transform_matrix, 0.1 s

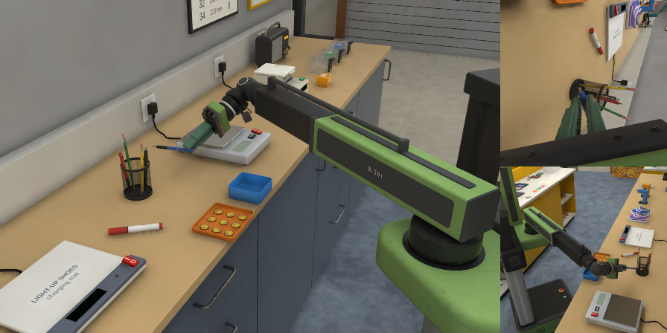R 400 -685 113, 82 29 -49, 33 46 83, 11. Camera 748 723 785, -32 -83 -46, -93 36 0
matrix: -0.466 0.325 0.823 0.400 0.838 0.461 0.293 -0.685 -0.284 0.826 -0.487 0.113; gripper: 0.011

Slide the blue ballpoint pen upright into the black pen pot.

matrix: -0.298 0.431 0.852 0.418 0.944 0.005 0.329 -0.695 0.137 0.902 -0.409 0.133; gripper: 0.000
